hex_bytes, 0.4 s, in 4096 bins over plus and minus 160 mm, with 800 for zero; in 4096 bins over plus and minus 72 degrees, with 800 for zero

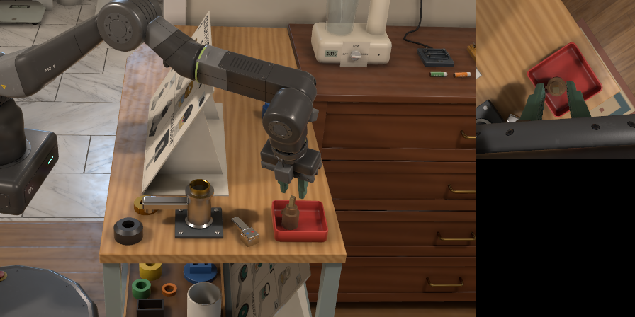R 158 933 1334, 15 94 31, 90 0 -44, 30. Base. Camera 1031, 3 54 84, 100 -5 0

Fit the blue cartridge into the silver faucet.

898802672800800800BA4800800800
